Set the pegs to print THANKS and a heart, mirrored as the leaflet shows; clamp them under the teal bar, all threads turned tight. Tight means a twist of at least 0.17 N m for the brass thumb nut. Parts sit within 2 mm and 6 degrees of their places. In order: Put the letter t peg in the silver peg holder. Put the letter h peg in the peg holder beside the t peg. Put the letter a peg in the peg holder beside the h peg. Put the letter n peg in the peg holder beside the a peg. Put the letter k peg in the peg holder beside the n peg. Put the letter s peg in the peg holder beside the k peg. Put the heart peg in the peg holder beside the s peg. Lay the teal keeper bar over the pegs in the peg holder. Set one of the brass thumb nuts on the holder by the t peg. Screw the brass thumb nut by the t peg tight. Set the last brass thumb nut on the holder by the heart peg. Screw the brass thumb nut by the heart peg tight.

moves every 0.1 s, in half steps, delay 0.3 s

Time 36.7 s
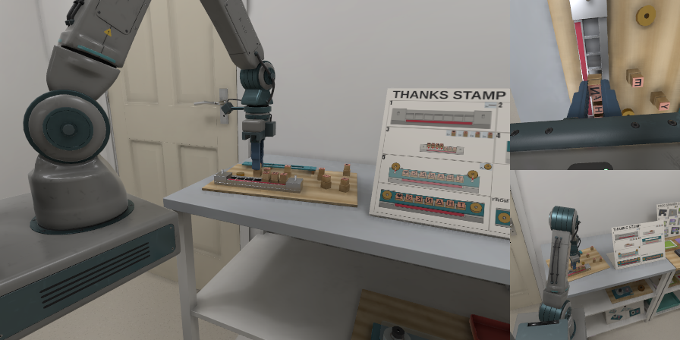C516 R503552442500600500531500595016e461430398

R500510503500500500497
R500510500500500500497
R500514500500500500497
R500516500500500500497
R500518500500500500497
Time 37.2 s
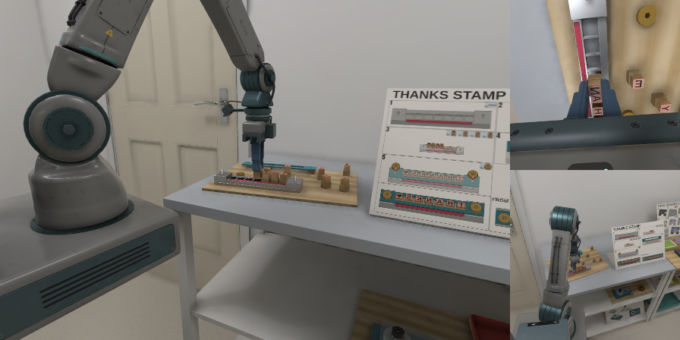C516 R503554442500600500531500595016e462431399

R500514500500500500497
hold
R500500500500500500497
R500498500500500500497
R500500500500500500497
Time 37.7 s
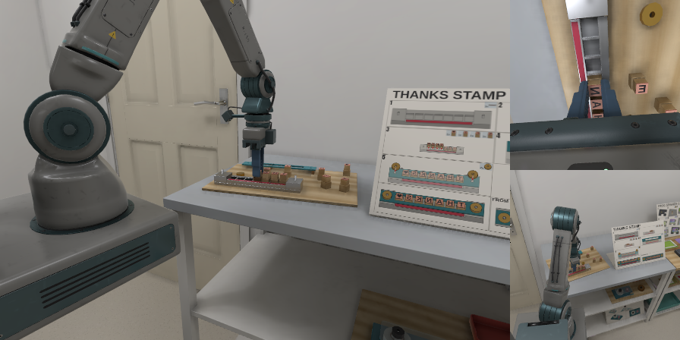C516 R503558442500600500531500595016e464432401

R500500500500500500510
hold
hold
hold
hold
hold
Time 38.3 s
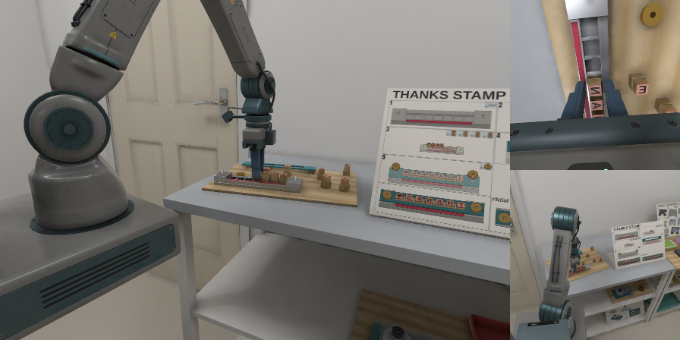C516 R503558442500600500531500595026e464432401

R503478500500504500500
R511460498500512500508
R535462495500536500500
R561480490500560500500
R589494485500586500500
R606498482500604500500
R613500482500614500500
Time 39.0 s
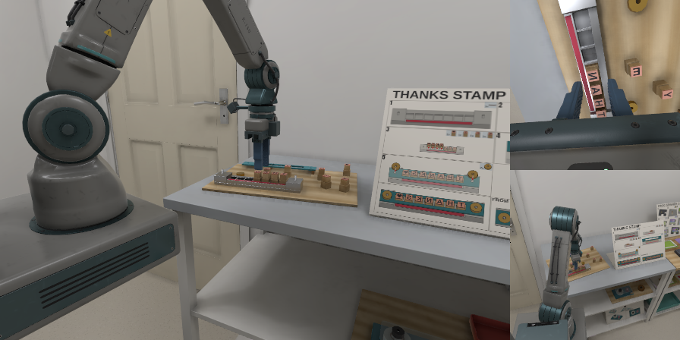C516 R509552441500600500551500586034e463431399

R616502482500616500500
R614502481500614500500
R613504479500614500500
R610510483500610500500e549554538
R602512484500602500500
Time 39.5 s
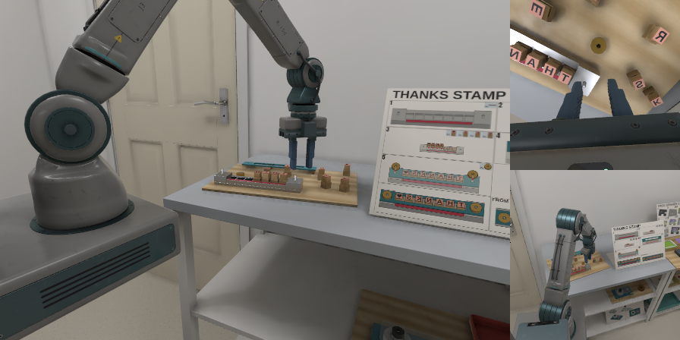C516 R536552436500600500600500508034e474439405

R577510488500578500500
R551504490500552500500
R523500495500526500500
hold
hold
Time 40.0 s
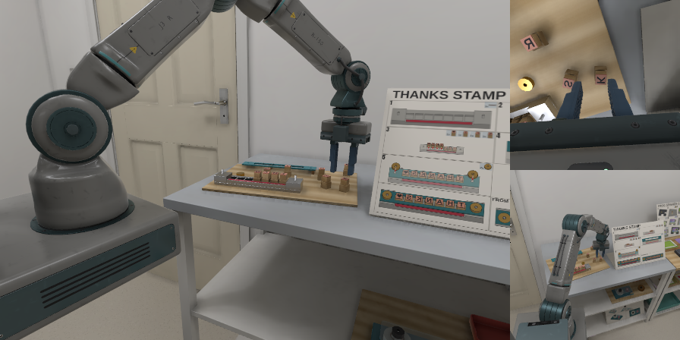C516 R558554431499600500578500437034e484451411

hold
hold
R497512500
R496524499
R496534499500498500500
R498530499
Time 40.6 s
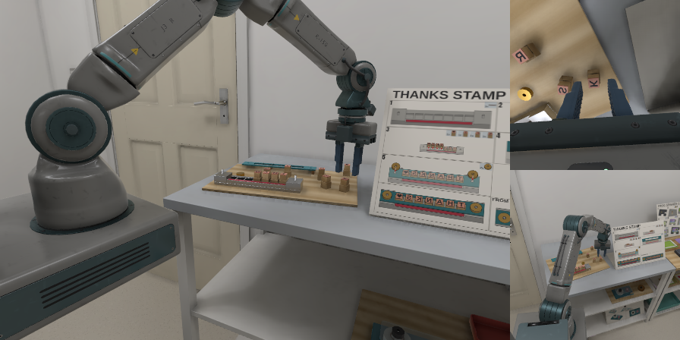C516 R559554431500600500575500434034e485452412

R498520499
hold
hold
R499500502500500500479
hold
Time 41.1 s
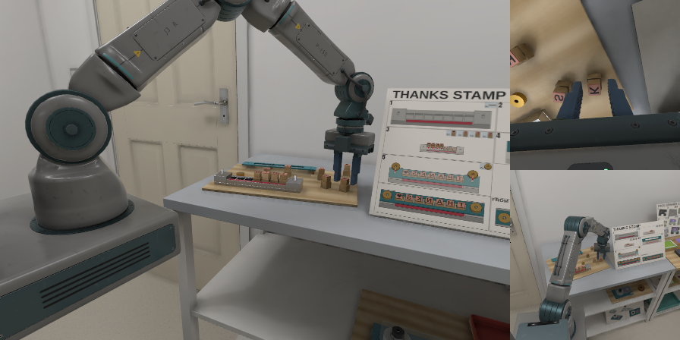C516 R559560431500600500576500435034e487454412

R500500500
hold
hold
R500498500500500500497
R500498500500500500497
R500500500500500500497
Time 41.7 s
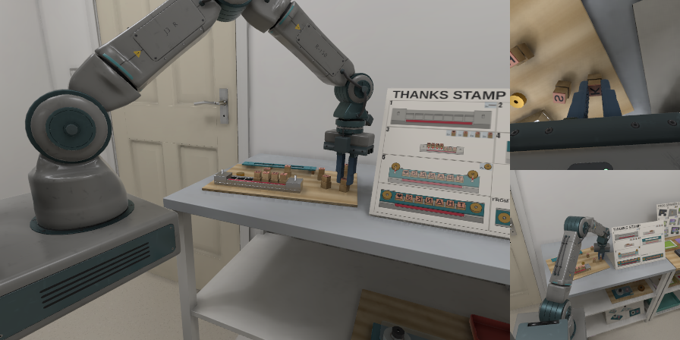C516 R558560431500600500576500435016e487454412

hold
R500500500500500500497
R500500500500500500497
R500500500500500500497
R500500500500500500497
R500500500500500500497
R500498500500500500497
R500500500500500500497
R500500500500500500497
R500488500500500500497
R500464500500500500497
R494442501501496498497
R486430502501488498497
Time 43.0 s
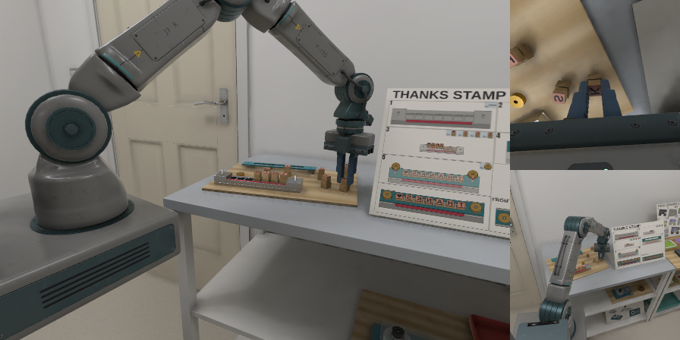C516 R559560431499600500576500435016e487454412

R464442506500468500497
R437466512500442500497
R410490517500418500500
R393498520500404500500
R385500521500396500500
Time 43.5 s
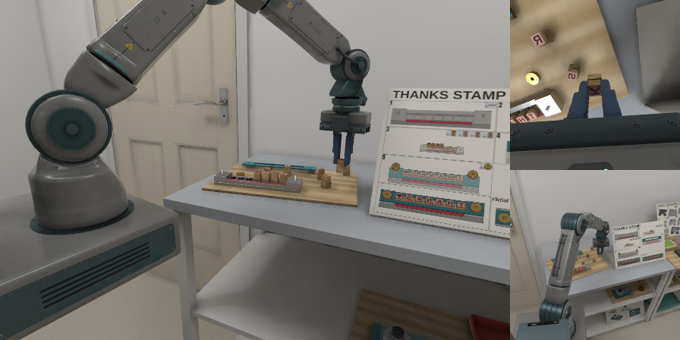C516 R552546433500600500588500452016e479445409

R383500520500392500500
R383500520500392500500
R383500520500392500500
R385500521500394500500
R388500519500396500500
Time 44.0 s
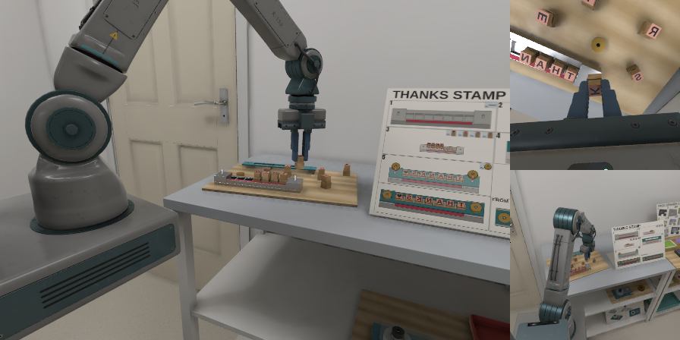C516 R524546438500600500593500538016e465433402

R405506516500412500500
R430516512500436500497
R460526508500462500497
R483532503499484502497
R494526501500496503497
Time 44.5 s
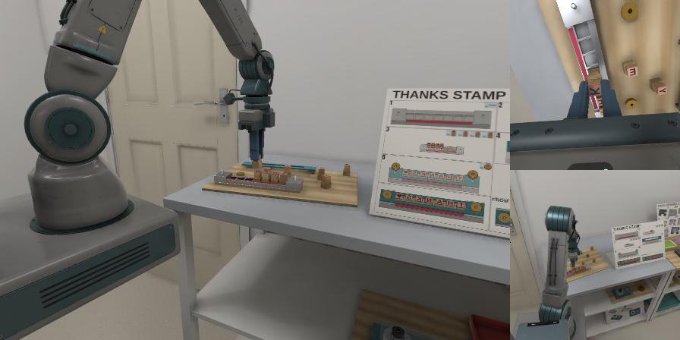C516 R499548443501600500537500593016e456428398

R500512500502500501497
R501502498500500500497
R501500498500502500497
R502500501500502500497
R502502501500500500497
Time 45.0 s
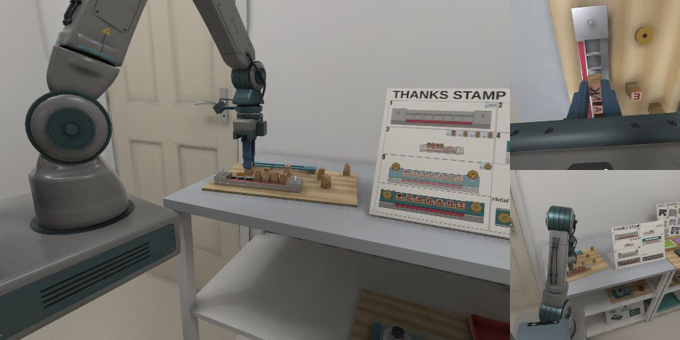C516 R497552444500600500530500595016e458429399

R500508500500500500497
R500516500500500500497
R500518500500502500497
R500518500500500500497
R500518500500500500497
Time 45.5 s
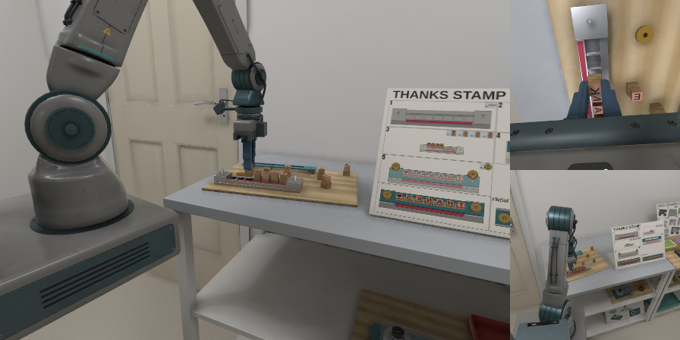C516 R497554444500600500530500595016e459429400

R500516500500500500497
R500510500500500500497
R500504500500500500497
R500500500500500500497
hold
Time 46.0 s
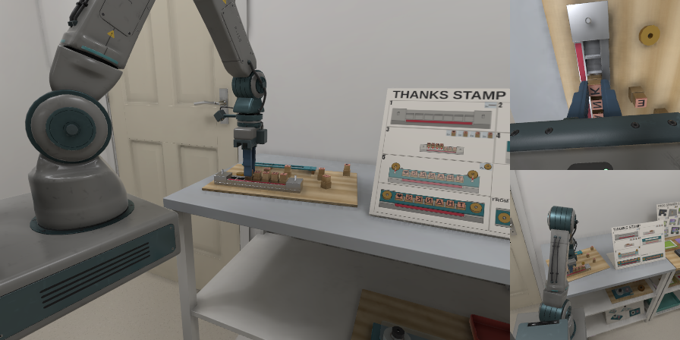C516 R497558444500600500531500595016e461431402

R500500500500500500497
R500500500500500500510
hold
hold
hold
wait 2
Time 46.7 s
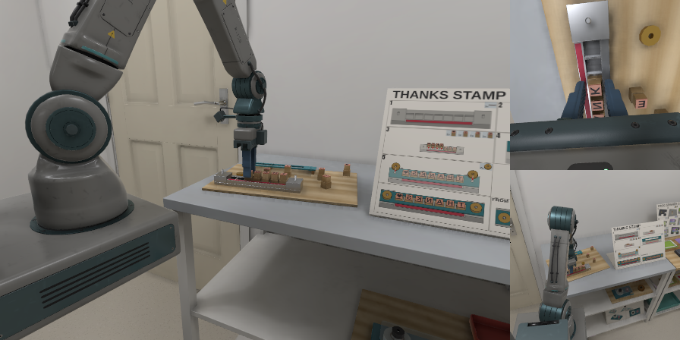C516 R497558444500600500531500595026e461431402

R503480500500504500500
R507462500500510500508
R524460497500530500500
R544478497500552500500
R568492494500578500500e512510518
R581498494500596500500
R586500493500606500500
R589500492500608500500
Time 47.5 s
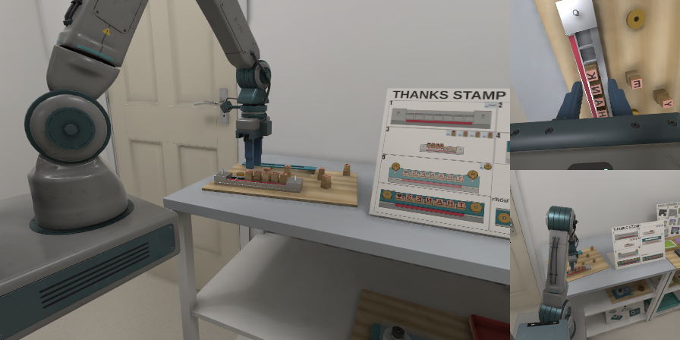C516 R503552443500600500554500584034e460430401

R590500490500608500500
R587500491499608502500
R587506491499608502500
R589510492500606500500
R586510493498602499500
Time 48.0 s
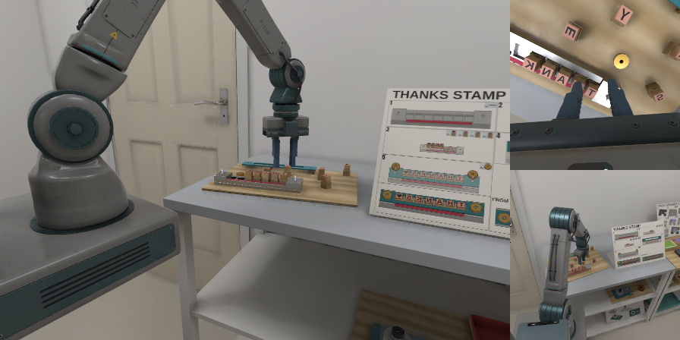C516 R525551441500600500600500508034e468437408

R576508493500594500500
R558506495500570500500
R537502497500546500500
R518500498500522500500
hold
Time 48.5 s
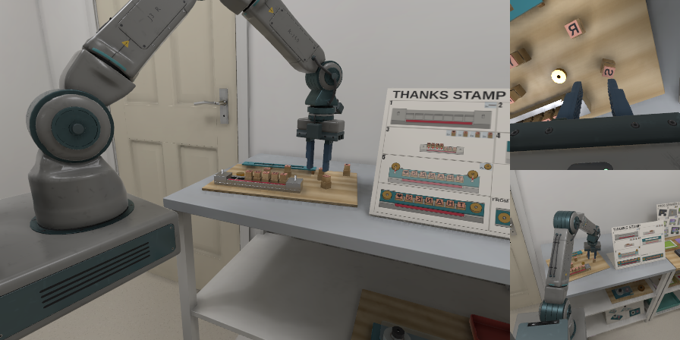C516 R545553438499600500571500429034e477446415

hold
hold
hold
R497512500
R494524501
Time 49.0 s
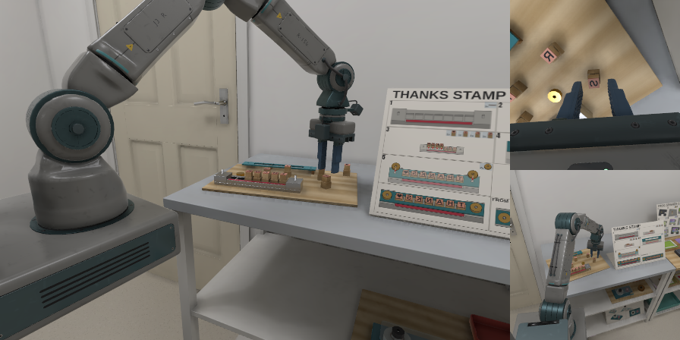C516 R549554438499600500560500420034e478448416

R494534501
R497530500
R500518500
hold
hold
R500500500500500500479
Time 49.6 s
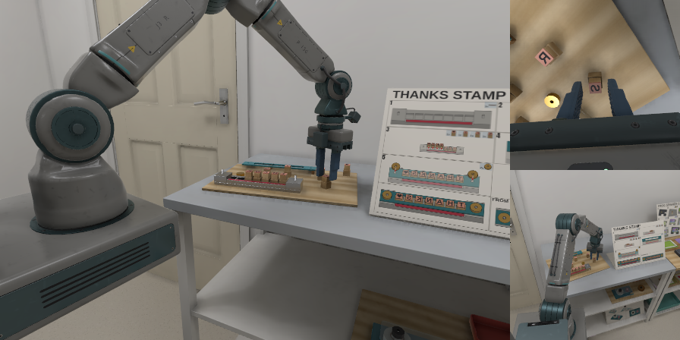C516 R548560438499600500560500420034e479450417

hold
hold
hold
hold
R500500500500500500497
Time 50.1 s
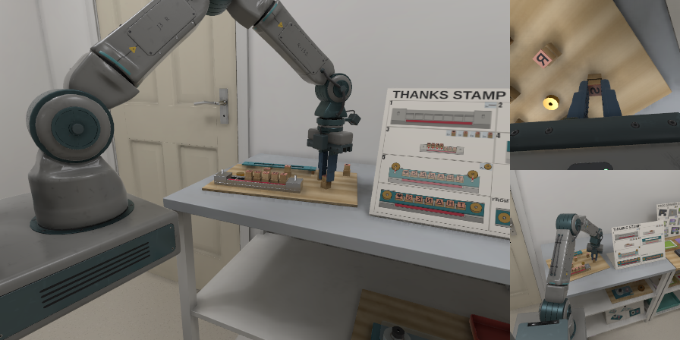C516 R548560438499600500560501420016e480450417

R500500500500500500497
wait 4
R500476500
R498450499500498500500
R490430500501488498500
R474432501500474500500
R448456507498446499500
R424482510498418499500
R407498510500398500500
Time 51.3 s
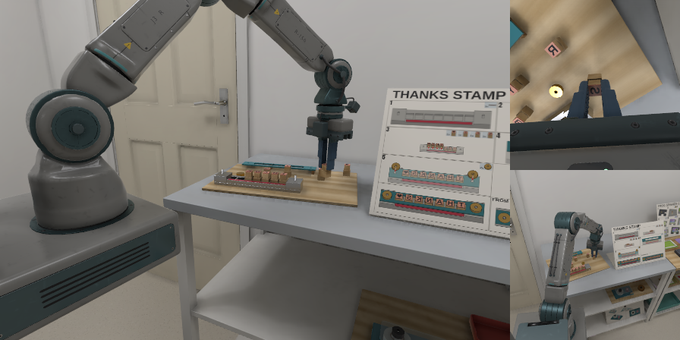C516 R546549438500600500566500425016e475444414

R400498510500390500500
R397500510500386500500
R396500512500386500497e454466472
R397500510500386500497
R396500512500386500497
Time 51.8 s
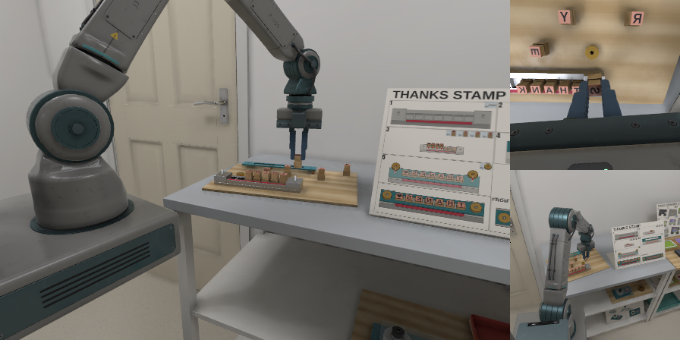C516 R524546441500600500600500500016e463434406

R397500510500388500497
R404502510500394500497
R424510507499414502497
R447520506499438502497
R472530502499468502497
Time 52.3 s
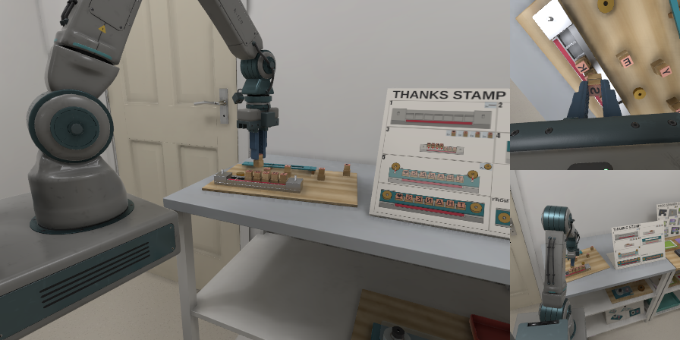C516 R499546445501600500556500583016e453427400

R489532502502488501497
R497522500
hold
hold
R501498498500500500497
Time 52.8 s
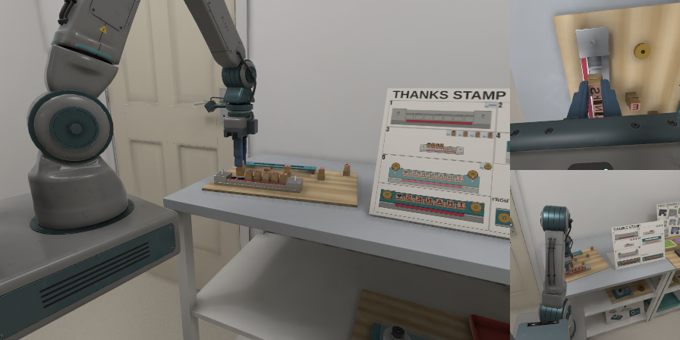C516 R491553446500600500530500595016e454428401

R503500500500500500497
R500500500500500500497
R500504500500500500497
R500510500500500500497
R502516501500500500497
R502518501500500500497
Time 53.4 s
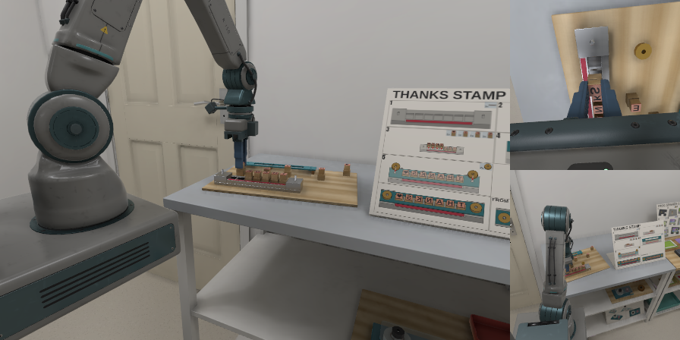C516 R491553446500600500530500595016e454428401

R500516500500500500497
R498516499500500500497
R500514500500500500497
R500508500498500499497
R500502500498500499497
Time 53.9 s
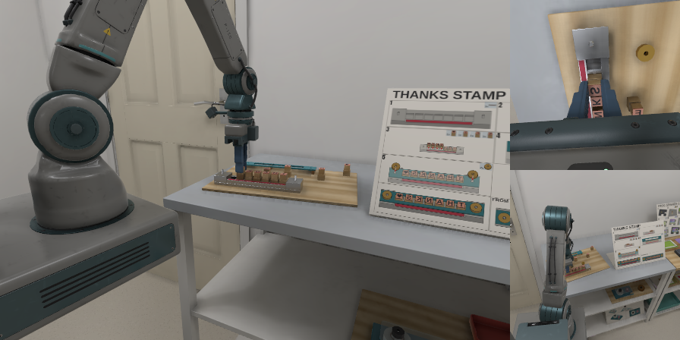C516 R491556446500600500530500595016e457429403

hold
hold
R500500500502500501510
hold
hold
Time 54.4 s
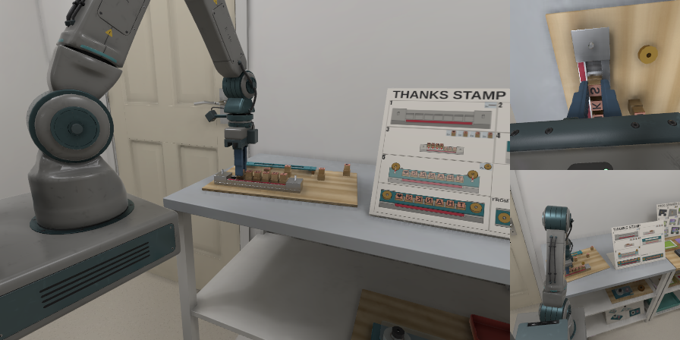C516 R491558446500600499530500595016e457430404

hold
R504478501500502500500
R513460502500508500508
R541462512500524500500
R571480521500542500500
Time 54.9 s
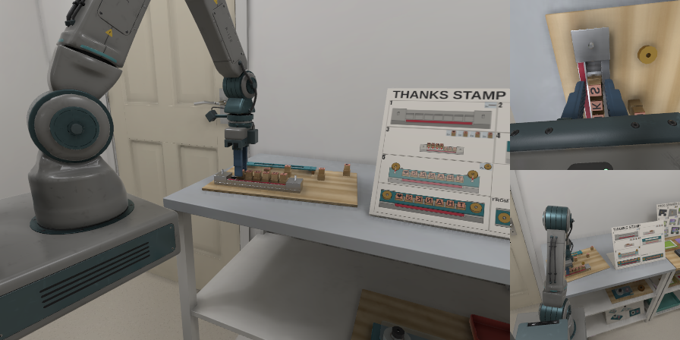C516 R491557446500600500531500595026e457430403

R604496530500560500500
R622498535500570500500
R631500537500576500500
R633500538500576500500
R633500538500578500500
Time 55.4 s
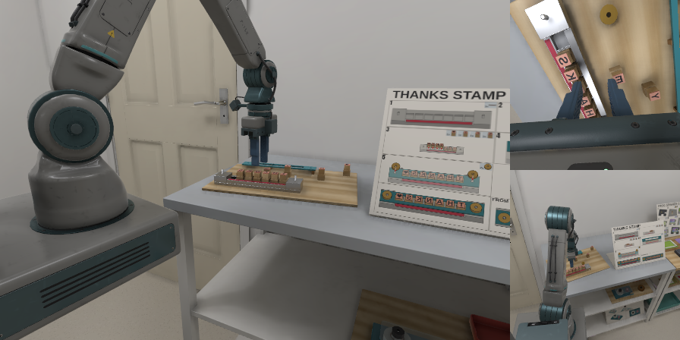C516 R511551451500600500565500576034e463433406

R633500538500578500500
R633502538500576500500
R631504537500576500500
R628508537500574500500
R619512536501568498500
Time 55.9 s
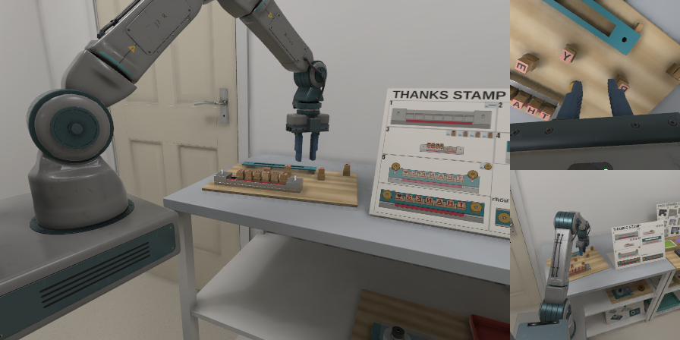C516 R544552459499600500598501519034e479450418

R592510526500552497500
R560504516501534498500
R530498509501518498500
R512498504
hold
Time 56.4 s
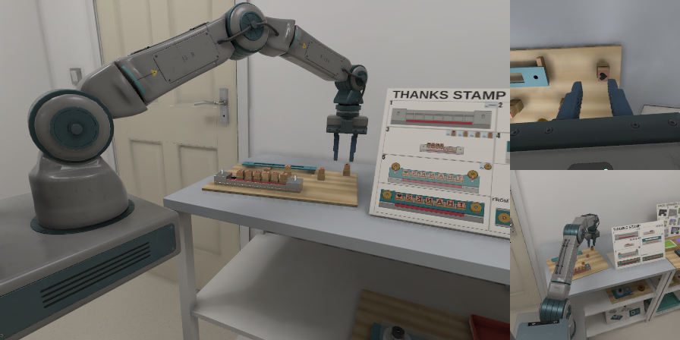C516 R569554466499600500595501469034e494475425

hold
hold
R500512500
R497524500500498500500
R497534500
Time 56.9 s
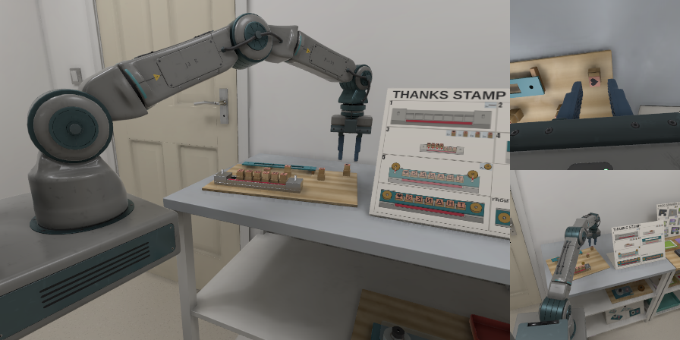C516 R571554466500600500594500466034e495477425

R499530502
R500520500
hold
hold
R500500500500500500479
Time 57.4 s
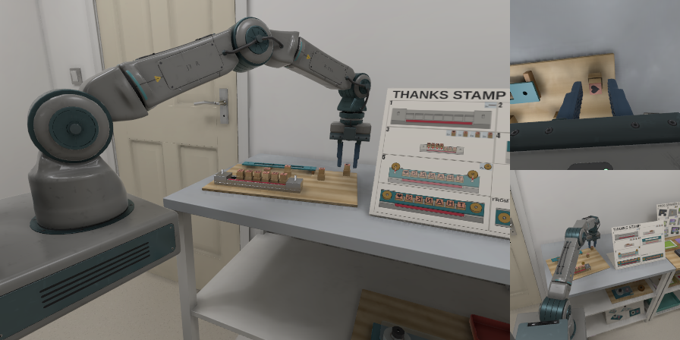C516 R571560466500600500594500467034e495479426

R500500500
hold
hold
hold
R500500500500500500497
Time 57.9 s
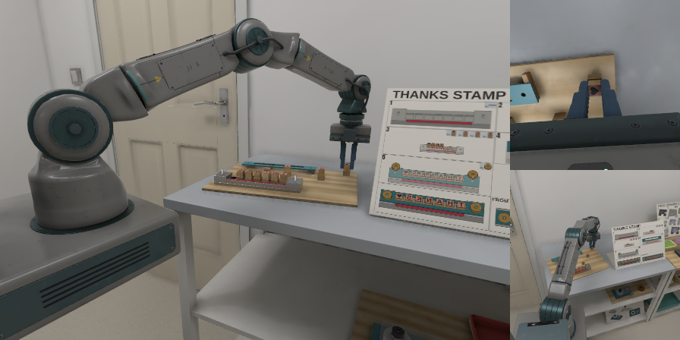C516 R571560466500600500594500467016e495479426

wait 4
R500474500
R498448499
R488428496500506500500
R471434492500516500500e466442500
R439456486500532500500
R406480477500548500500
R383496471499560502500
R373500468499566502500
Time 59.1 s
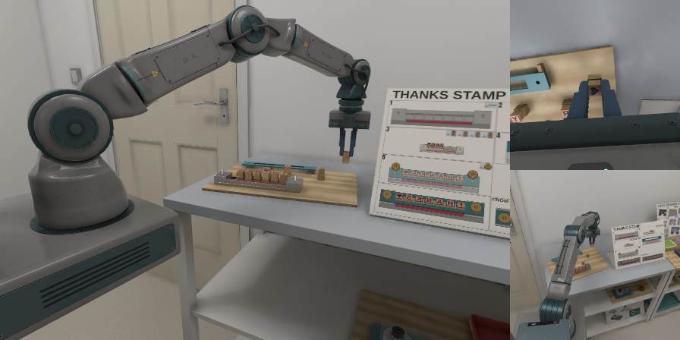C516 R567547465500600500592500460016e489467426

R368502468499568502500
R367500467499570502500
R368500465498570503500
R368500468498570503500
R368500468499568502500
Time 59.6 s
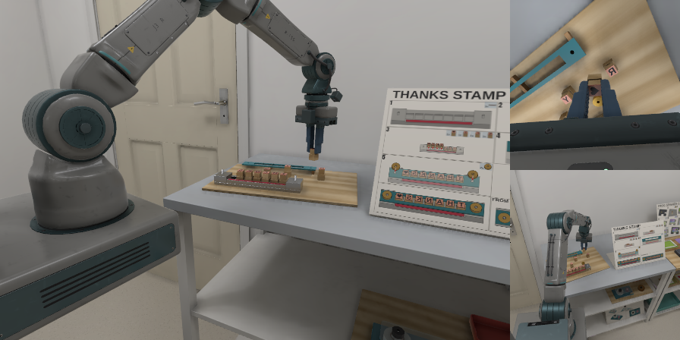C516 R537546459501600501559500419016e465443424

R368500468499568502500
R371500467499568502500
R380502469499564502500
R403510475499550502500
R432522481499536502500
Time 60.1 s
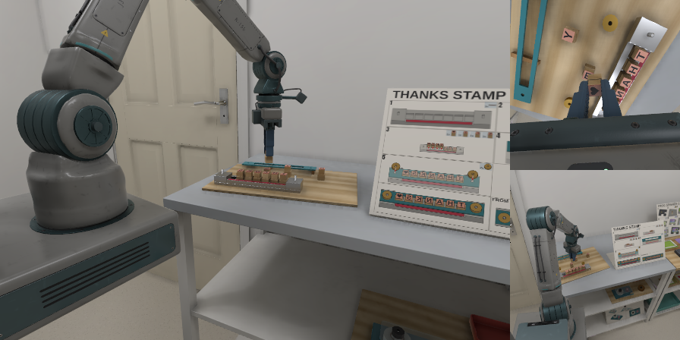C516 R504546452500600501503500400016e443430416

R467530491499520502500
R487532498500508500497
R499520502500502500497
R500508500500500500497
hold
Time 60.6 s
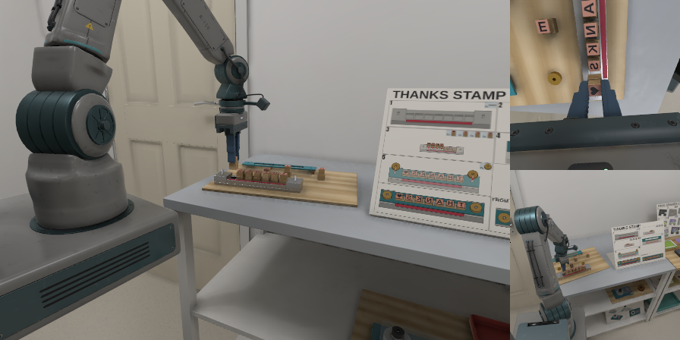C516 R486551447500600500470500405016e436428414

hold
R502500501500500500497
R502500501500500500497
R500500500500500500497
R500500500500498500497
